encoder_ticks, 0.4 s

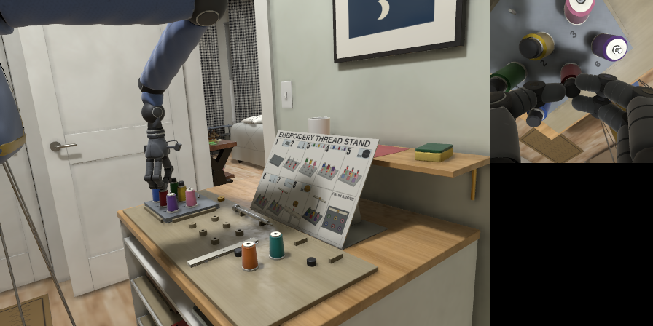R joints 93 8 -115 113 -67 -6 -40, 552 87 105, -1 -2 -100, -60 -80 3, 9, tips 0 -19 159, 15 14 160, -15 12 160. Torso joints 823. Camera 344 -1099 422, 40 89 -21, 90 -42 -8
3105,2143,738,3338,1281,1978,1597,9,0,-19,159,15,14,160,-15,12,160,823

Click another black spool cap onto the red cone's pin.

3100,2143,735,3335,1283,1973,1594,0,0,-8,153,15,4,154,-15,3,156,823
